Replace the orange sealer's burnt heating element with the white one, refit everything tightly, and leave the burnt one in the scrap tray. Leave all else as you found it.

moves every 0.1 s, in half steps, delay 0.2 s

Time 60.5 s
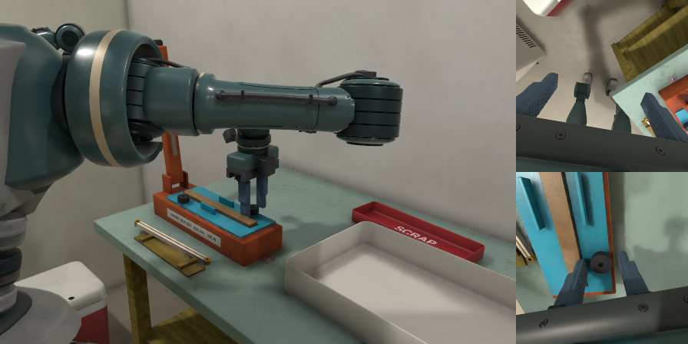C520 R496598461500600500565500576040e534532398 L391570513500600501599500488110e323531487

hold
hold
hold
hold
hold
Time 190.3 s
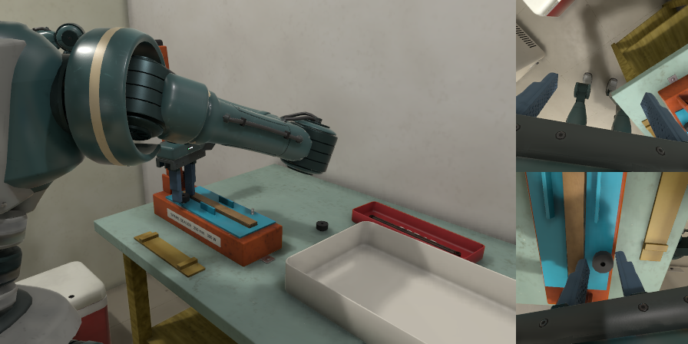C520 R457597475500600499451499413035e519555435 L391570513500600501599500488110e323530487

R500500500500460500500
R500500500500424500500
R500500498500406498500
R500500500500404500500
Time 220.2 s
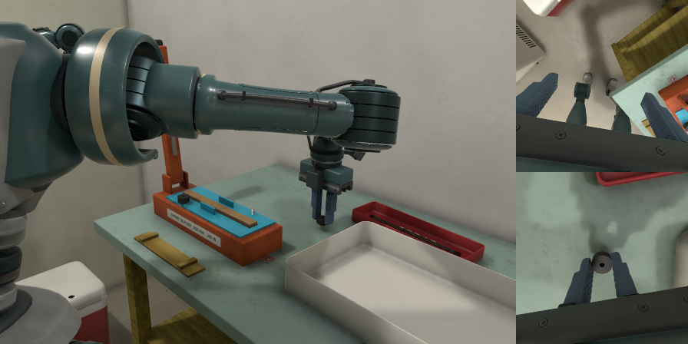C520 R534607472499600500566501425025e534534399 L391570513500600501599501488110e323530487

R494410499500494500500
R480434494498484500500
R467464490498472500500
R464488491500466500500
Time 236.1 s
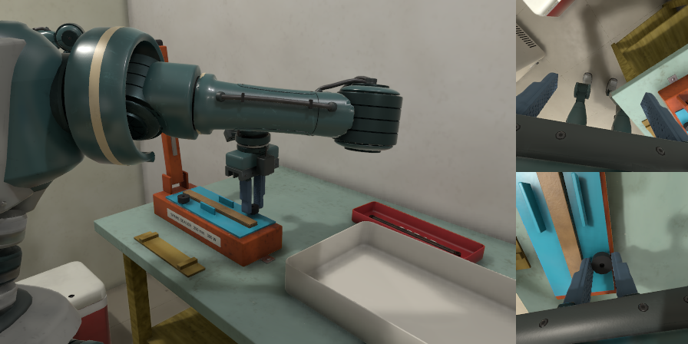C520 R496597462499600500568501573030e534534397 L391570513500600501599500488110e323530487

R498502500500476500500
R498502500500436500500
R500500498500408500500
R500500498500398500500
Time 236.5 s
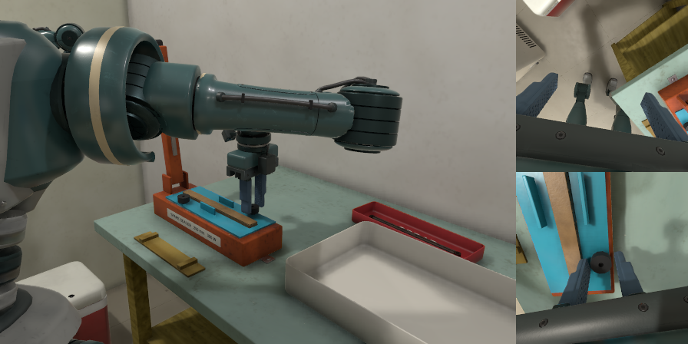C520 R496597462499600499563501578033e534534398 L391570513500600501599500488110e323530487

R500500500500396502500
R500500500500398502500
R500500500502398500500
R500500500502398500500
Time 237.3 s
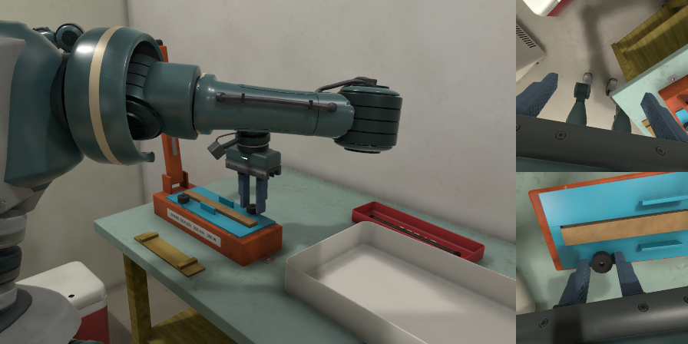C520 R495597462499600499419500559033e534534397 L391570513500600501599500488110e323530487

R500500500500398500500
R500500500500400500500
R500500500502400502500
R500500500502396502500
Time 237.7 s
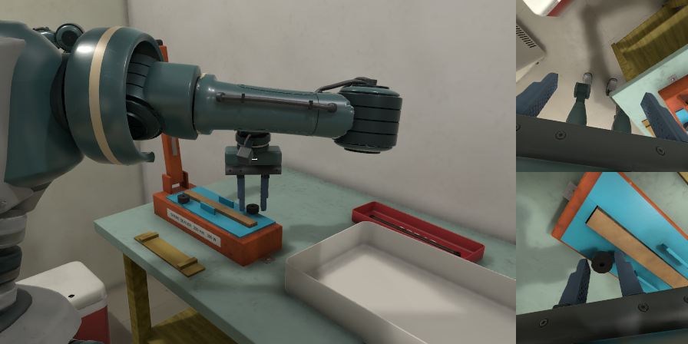C520 R496597461499600499400499495033e534534397 L391570513500600501599500488110e323530487

R500500500500396500500
R500500500500398500500
R500500502500398500500
R500500500500400500500
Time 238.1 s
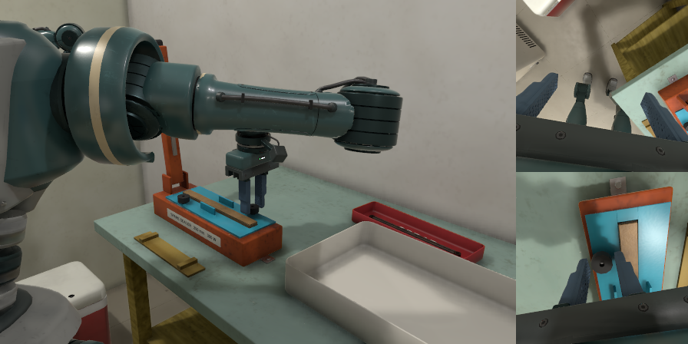C520 R495597461499600499440499420033e534534397 L391570513500600501599500488110e323530487

R500500500500400502500
R500500500500398502500e502490502
R500500500500398500500
R500498500502398500500
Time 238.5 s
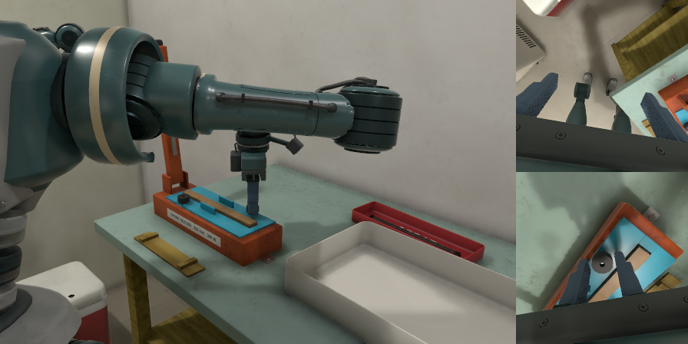C520 R495597461499600499512499401033e534534397 L391570513500600501599500488110e323530487

R500500498500398502500
R500500500500398502500
R500500500500398500500
R500500500500398500500
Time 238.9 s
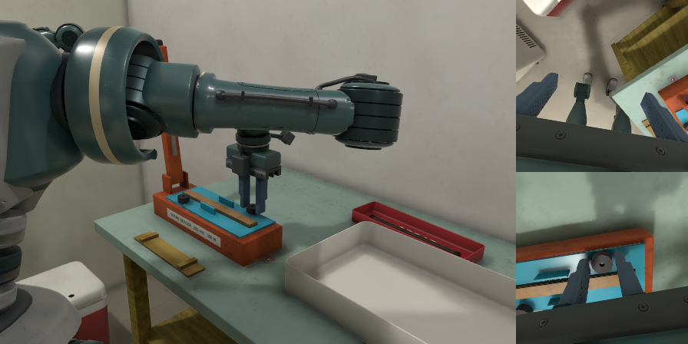C520 R496597461499600499579501438033e534533397 L391570513500600501599500488110e323530487

R500500500500398500500
R500500500500398500500
R500500500500420502500
R500500500500460502500
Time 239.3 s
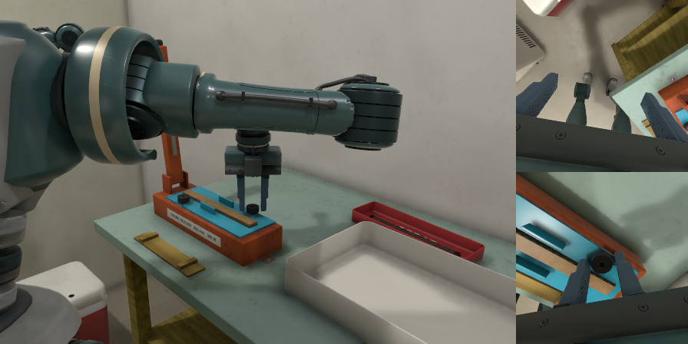C520 R496597461499600499599501510033e534533398 L391570513500600501599500488110e323530487

hold
hold
R500500500500502498478
hold
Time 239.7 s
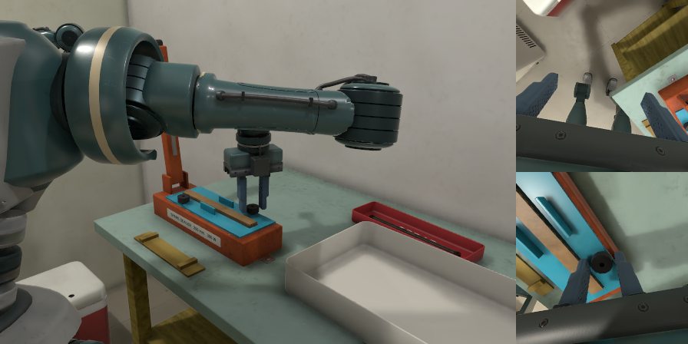C520 R495597461499600499593502537033e534533398 L391570513500600501599500488110e323530487

R500500500500500500500
hold
hold
hold
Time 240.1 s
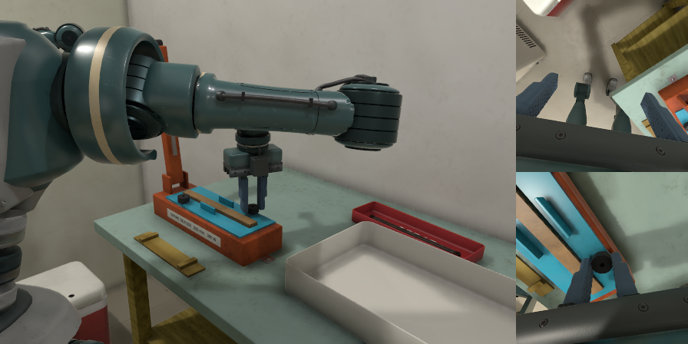C520 R495597461499600499593501536025e534533398 L391570513500600501599500488110e323530487

R500500500500522500500
R500500500500564500500
R500500500500592500500
R500500500500600500500
R500500500500604500500
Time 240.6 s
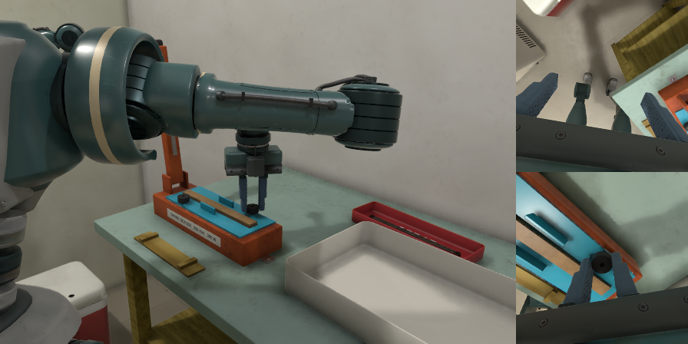C520 R495597461499600499600501506025e534533398 L391570513500600501599501488110e323530487

R500500500500604498500
R500500500500602498500
R500500500498602498500
R500500500498600498500
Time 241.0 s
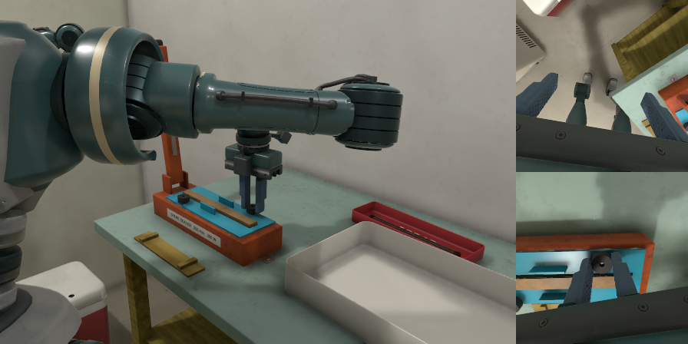C520 R495597461499600500575501434025e534533397 L391570513500600501599501488110e323530487

R500500500498602498500
R500500500498602498500
R500500500498602498500
R500500500498604500500
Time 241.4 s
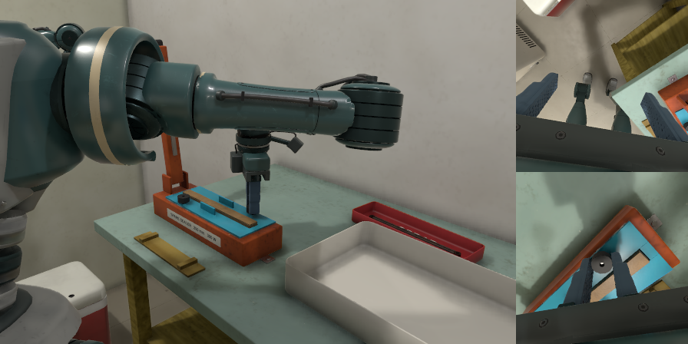C520 R496597461499600500507501400025e534533397 L391570513500600501599501488110e323530487

R500500500498604500500
R500498500498602500500
R500498500498602500500
R500498502498602500500
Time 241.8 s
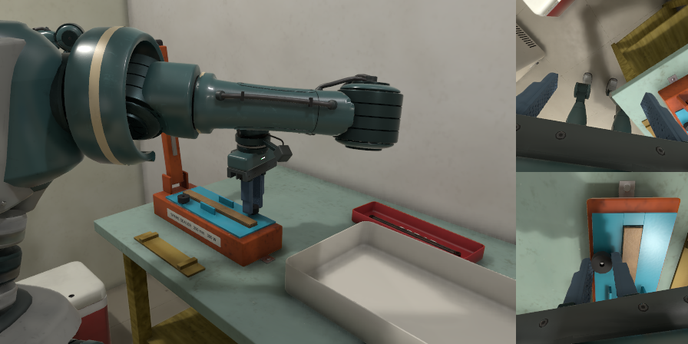C520 R496597461499600501435500424025e534533397 L391570513500600501599500488110e323530487

R500498502498604500500
R500498502498602500500
R500498502498604502500
R500498502500604500500
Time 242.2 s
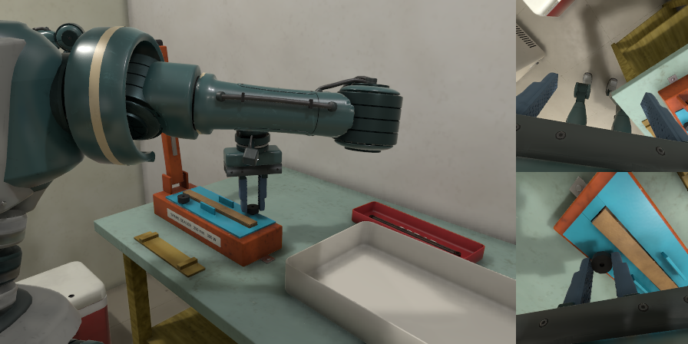C520 R495597461500600500400500491025e534534397 L391570513500600501599501488110e323530487

R500498502500602500500
R500498502500602500500
R500498502500602500500
R500498500500602500500
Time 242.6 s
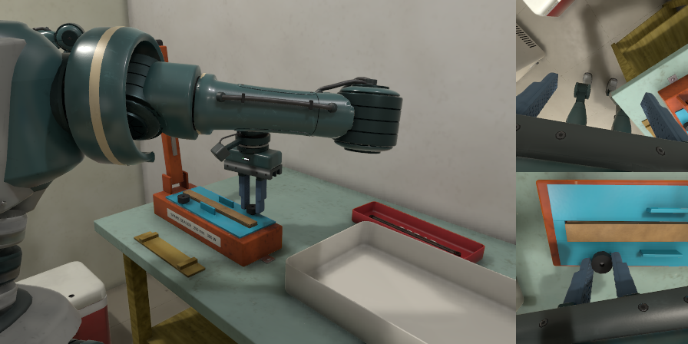C520 R495597461499600499423500564025e534534397 L391570513500600501599501488110e323530487

R500498500500602500500
R500498500498602498500
R500498502498600498500
R500498500498600500500e501496504
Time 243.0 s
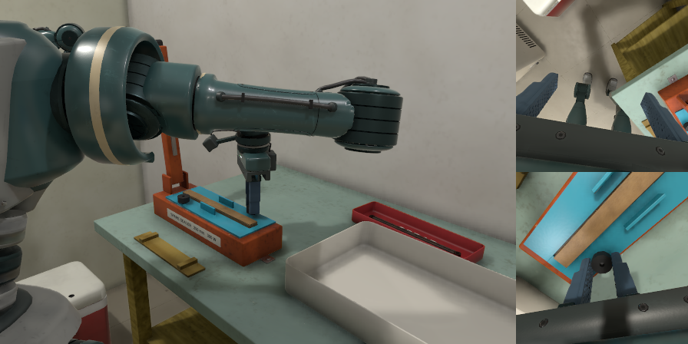C520 R495597461499600500490500600025e534534397 L391570513500600501599501488110e323530487

R500498500498604500500
R500498500498580500500
R500498500498538500500
hold
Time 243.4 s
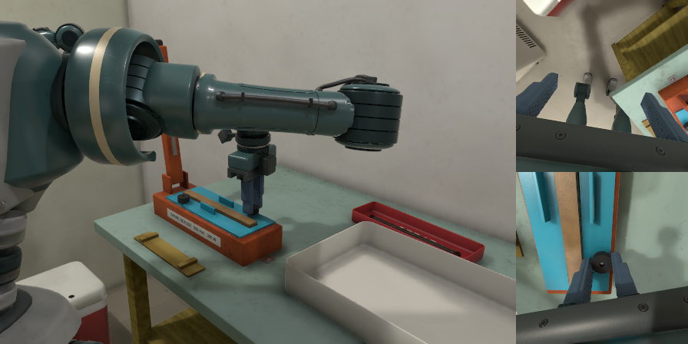C520 R495597461499600500561500579025e534533397 L391570513500600501599501488110e323530487

hold
R500498500498500500510
R500498500498500500507
hold
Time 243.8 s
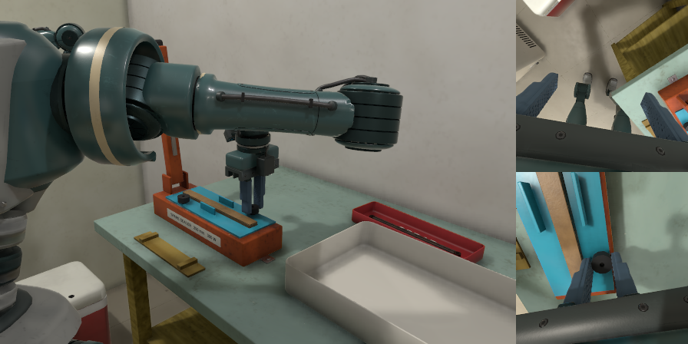C520 R495597461499600500568501573025e534533397 L391570513500600501599501488110e323530487

hold
R500500500500492500500
R500500500500456500500
R500500500500418500500
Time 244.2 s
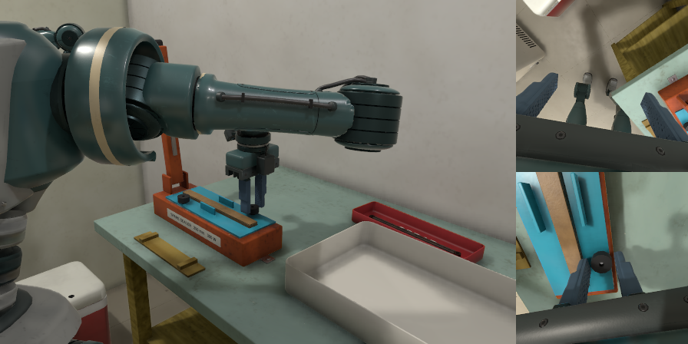C520 R496597462499600499567501574032e534534398 L391570513500600501599500488110e323530487

R500502498500402500500
R500500500500396500500
R500500500500396500500
R500500500500398502500
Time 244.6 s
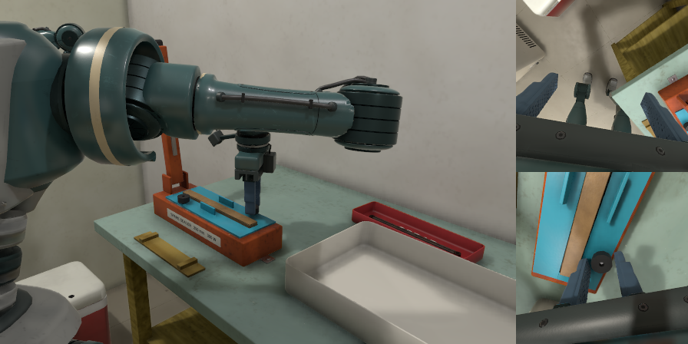C520 R495597461499600499513501599032e534534398 L391570513500600501599500488110e323530487

R500500500500396502500
R500500500500398500500
R500500500502398500500
R500500500502398502500
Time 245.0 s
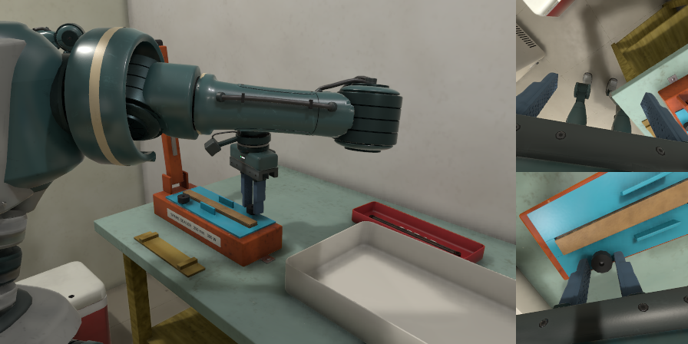C520 R496597462499600499439500579032e534534398 L391570513500600501599500488110e323530487

R500500500500396500500
R500500500500398500500
R500500500500398502500
R500500500500396502500
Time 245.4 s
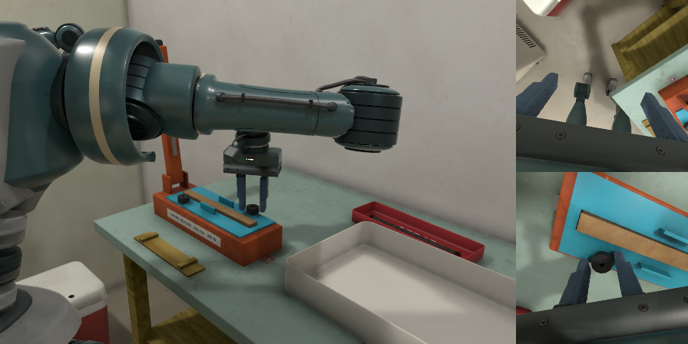C520 R495597461499600499401500513032e534534397 L391570513500600501599501488110e323530487

R500500500500396500500
R500500500500396500500
R500500500500398502500
R500500500500398502500
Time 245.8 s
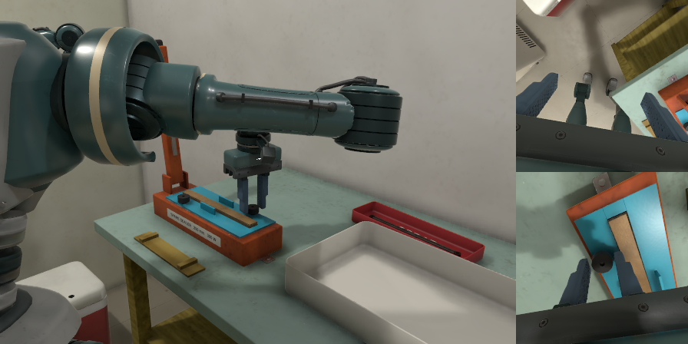C520 R495597462499600499421499438032e534534398 L391570513500600501599500488110e323530487

R500500500502396500500
R500500500502404500500
R500500500500440500500
hold
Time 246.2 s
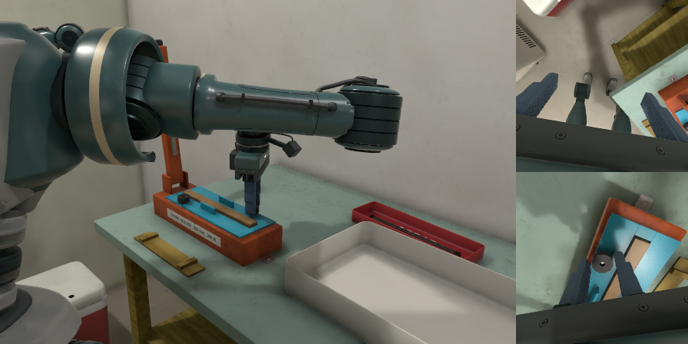C520 R495597462499600500487500401032e534534397 L391570513500600501599500488110e323530487

hold
R500500500500500500478
hold
hold
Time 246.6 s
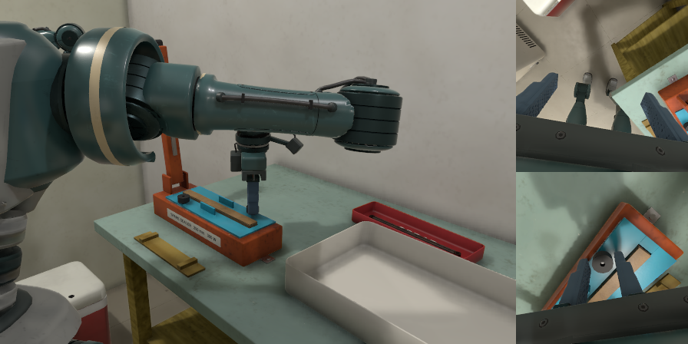C520 R495597462499600500504500400032e534534397 L391570513500600501599500488110e323530487

hold
R500500500500508500500
R500500500500544500500
R500500500500582500500
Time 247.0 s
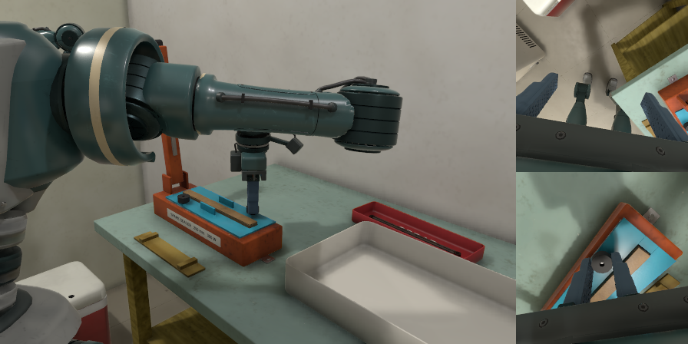C520 R495597461499600499503499400025e534534397 L391570513500600501599500488110e323530487

R500500500500598500500
R500500500500600500500
R500500502500602500500
R500500502500604498500
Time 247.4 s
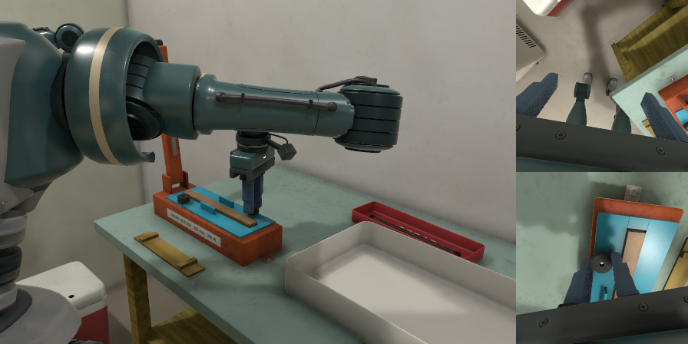C520 R495597461499600500454499411025e534534397 L391570513500600501599500488110e323530487

R500500500498604498500
R500500500498602500500e502494502
R500500500500602500500
R500498502500602498500
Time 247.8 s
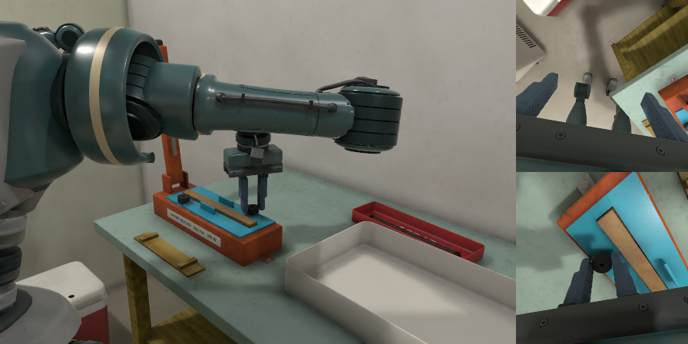C520 R495597461499600500402499479025e534534397 L391570513500600501599501488110e323530487

R500498502498602498500
R500498500500598498500
R500498500500560498500
R500498500500522498500
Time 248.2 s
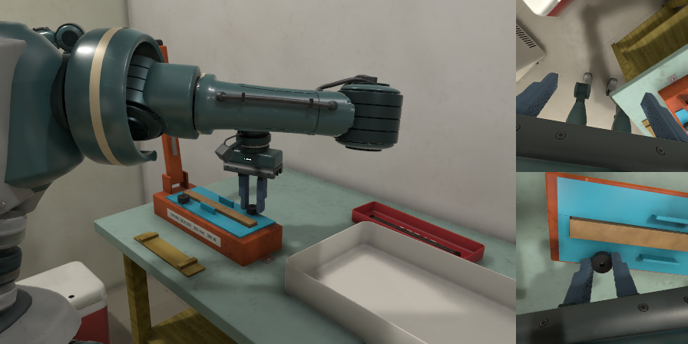C520 R495597461499600500415499552025e534533397 L391570513500600501599501488110e323530487

hold
hold
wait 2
R500498500498526500500
R500498500498550500500
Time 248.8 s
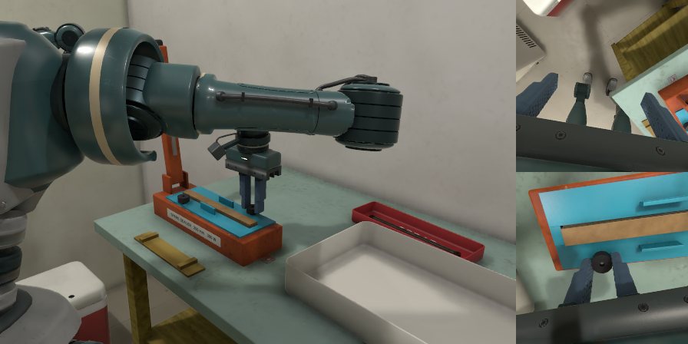C520 R495597461499600500425500566025e534533397 L391570513500600501599501488110e323530487

R500498500500560500500
R500498500500556500500
R500498500500536500500
hold
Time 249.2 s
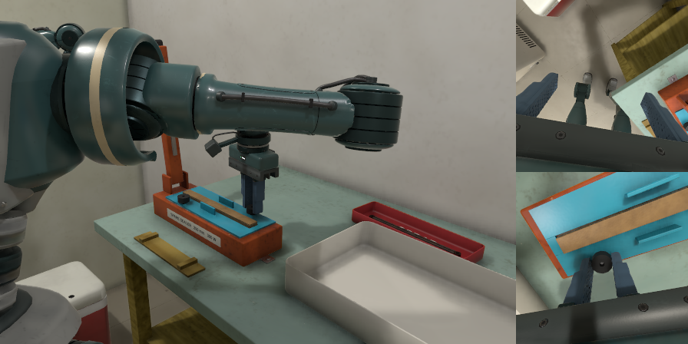C520 R495597461499600500446500584025e534533397 L391570513500600501599501488110e323530487

R500498502500508500500
hold
hold
R500498500500504500512
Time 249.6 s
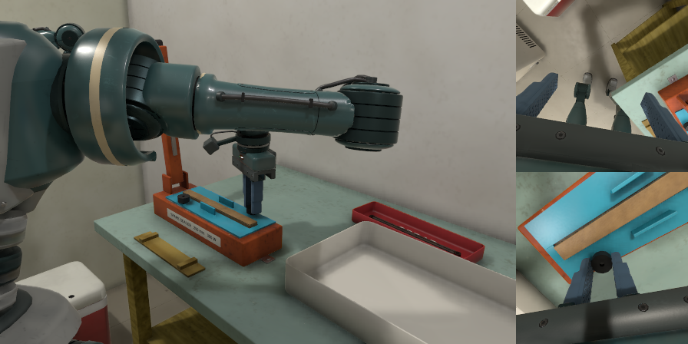C520 R495597461499600500459500591025e534533397 L391570513500600501599501488110e323530487

hold
hold
hold
R500502500
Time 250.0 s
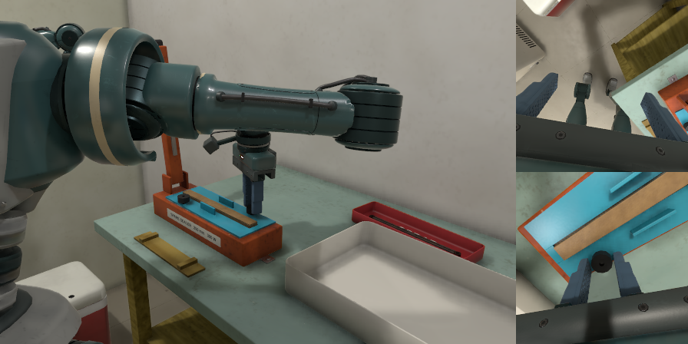C520 R495597462499600500460500592035e534533397 L391570513500600501599500488110e323530487

hold
hold
hold
R500480500
R500458500500500500532
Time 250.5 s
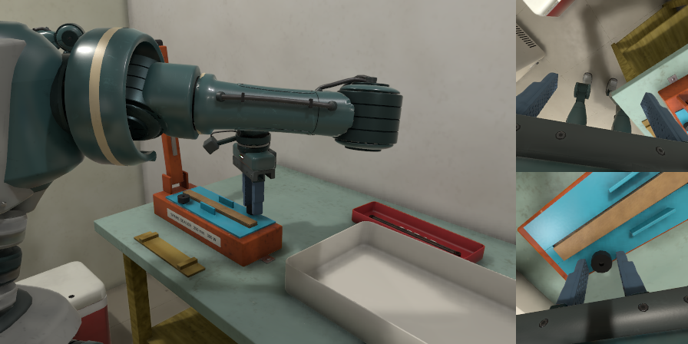C520 R496597462499600500461500592037e534533397 L391570513500600501599500488110e323530487

R502436500
R502418500
R500408500
R500406502498500498500
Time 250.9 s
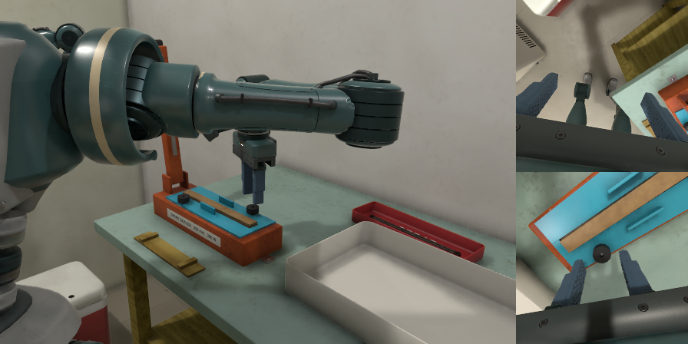C520 R496588462499600500461500592050e534531397 L391570513500600501599501488110e323530487

R500420502
R500440500
R500468500500500500500
hold
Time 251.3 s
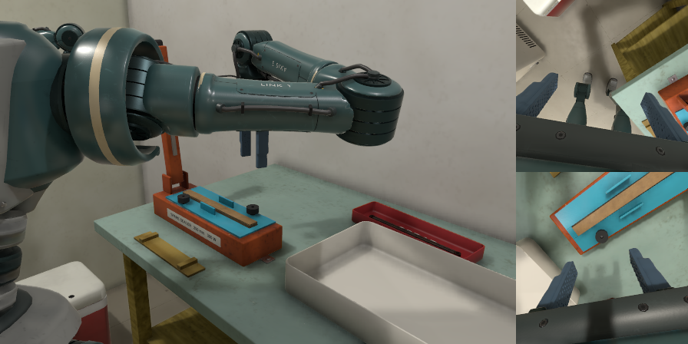C520 R496569462499600499461500592069e534531400 L391570513500600501599501488110e323530487

hold
hold
hold
hold
